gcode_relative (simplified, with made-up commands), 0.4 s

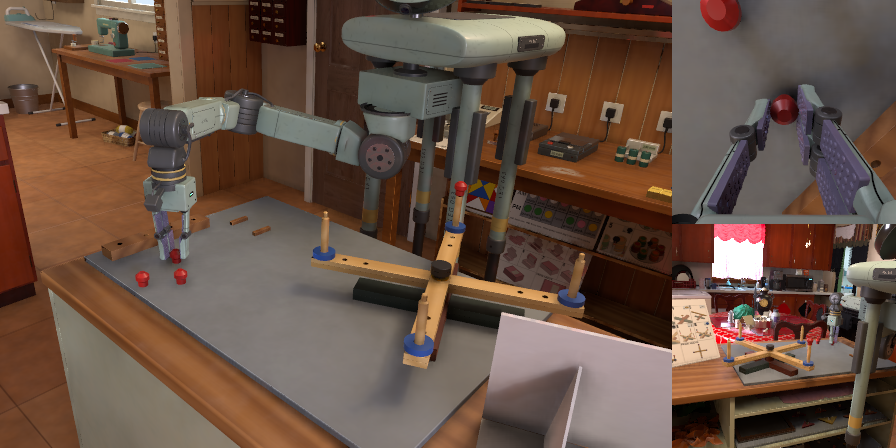R 734 -99 43, 0 0 -100, 59 -80 0, 23. Base. Camera 1207 828 556, -64 -65 -41, -72 69 4

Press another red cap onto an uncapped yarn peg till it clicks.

G91 G1 X-10.8 Y18.2 Z34.0 A0.0 B0.0 C0.0 S0.0
